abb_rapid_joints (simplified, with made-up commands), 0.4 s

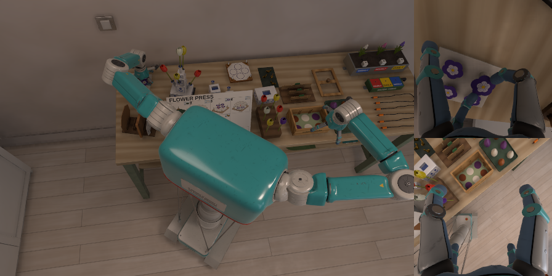R joints 85 85 -66 127 90 -82 -162, 419 -304 355, 34 -1 -94, -66 -71 -23, 126, tips 0 -80 119, 80 0 119, 0 80 119, -80 0 119. L joints 30 86 -67 68 -76 55 -100, 334 671 44, 0 -1 -100, 8 -100 0, 34, tips 0 25 111, 90 0 113, 0 -22 111, -91 0 113. Torso joints 586. Base. Camera -382 -121 1390, 40 20 -89, 52 -86 4
T_ROB_R: MoveAbsJ [84.6,84.5,-66.1,126.9,90.5,-82.3,-162.5], v10, fine, tool0;
T_ROB_R: g_MoveTo 126.1;
T_ROB_R: Set_thumb [0.0,-79.8,118.8];
T_ROB_R: Set_index [80.1,0.0,118.9];
T_ROB_R: Set_middle [0.0,80.2,119.1];
T_ROB_R: Set_ring [-80.0,0.0,118.8];
T_ROB_L: MoveAbsJ [30.3,85.6,-66.5,68.4,-75.6,54.8,-100.3], v10, fine, tool0;
T_ROB_L: g_MoveTo 33.8;
T_ROB_L: Set_thumb [0.0,24.9,111.3];
T_ROB_L: Set_index [90.4,0.0,113.4];
T_ROB_L: Set_middle [0.0,-22.3,111.2];
T_ROB_L: Set_ring [-91.2,0.0,112.7];
Set_torso [585.8];
Set_base [0.0,0.0,0.0];

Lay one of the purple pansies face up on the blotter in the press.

T_ROB_R: MoveAbsJ [84.6,84.6,-66.0,127.0,90.5,-82.2,-162.5], v10, fine, tool0;
T_ROB_R: Set_thumb [0.0,-79.3,119.5];
T_ROB_R: Set_index [80.2,0.0,118.8];
T_ROB_R: Set_middle [0.0,81.1,118.7];
T_ROB_R: Set_ring [-79.8,0.0,119.5];
T_ROB_L: MoveAbsJ [41.4,87.5,-63.4,65.9,-77.3,69.1,-102.4], v300, fine, tool0;
T_ROB_L: g_MoveTo 29.9;
T_ROB_L: Set_thumb [0.0,23.3,110.8];
T_ROB_L: Set_index [90.1,0.0,113.6];
T_ROB_L: Set_middle [0.0,-20.2,110.7];
T_ROB_L: Set_ring [-89.8,0.0,114.0];
